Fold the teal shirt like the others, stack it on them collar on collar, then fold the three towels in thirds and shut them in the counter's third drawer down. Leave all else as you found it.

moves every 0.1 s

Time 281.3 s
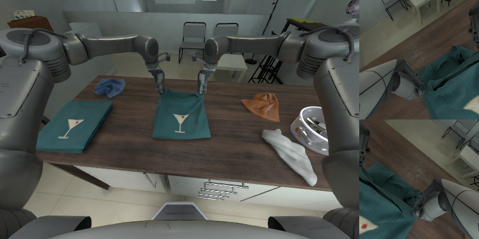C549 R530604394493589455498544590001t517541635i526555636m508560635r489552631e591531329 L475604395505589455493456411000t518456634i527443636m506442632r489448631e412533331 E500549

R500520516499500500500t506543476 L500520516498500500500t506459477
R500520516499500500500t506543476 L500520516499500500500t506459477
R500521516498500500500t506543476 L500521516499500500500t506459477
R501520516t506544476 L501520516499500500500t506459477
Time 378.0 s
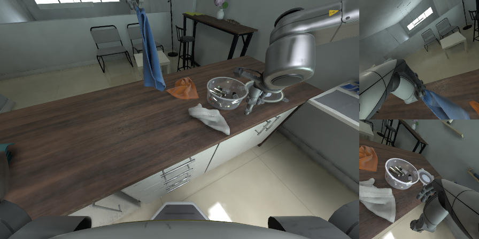C549 R567579338500600500556500583060t512513634i525589636m507589636r489590632e621488283 L461514408493599507571510430000t517460634i525449635m506448636r489449632e437480312 E500549

Lt505460479
Lt505460479
Lt505460479
Lt505460479
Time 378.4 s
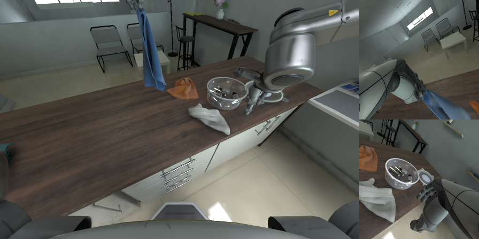C549 R567579338500600500556500583060t512513634i525589636m507589636r489590632e621488283 L461514408493599507571510430000t517460634i525449635m506448636r489449632e437480312 E500549

Lt505460479
Rt500502500m500499500 Lt505460479
R490499502502501502500r500497500 L499500498t505460479
R477498508505502506500t500507499i499497499m500498499 L499502498t505460479
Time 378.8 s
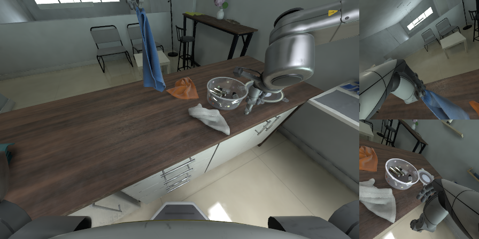C549 R566579339499600501556500583058t513514634i525589636m507588636r489589632e620487284 L461514408493599507571510430000t517460634i525449635m506448636r489449632e437480312 E500549

R468497512506502508500t500501500i500499500m500498500r500499500 L498503499t505460479
R465497513507502509500t500503500i500498500m500498500r500499500 L497504499t505460479
R464497513507502509500t500498500e479496520 L498503498t505460479
R465497512507502509500e478496520 L499503498t505460479
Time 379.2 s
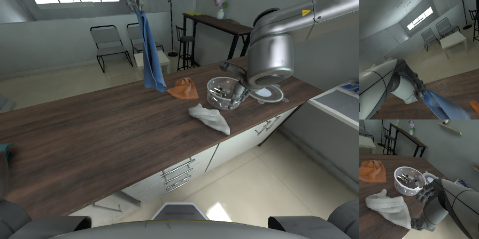C549 R552578345487599511559499581053t513517634i525586635m507586635r489587632e613486291 L461516408493599507571510430000t517460634i525449635m506448636r489449632e437480312 E500549

R466498512507502510500e478498519 L500502498t505460479
R466498513507502510500 L500503498t505460479
R466498513507502509500 L500503498t505460479
R466497513507502509500 L499503499t505460479
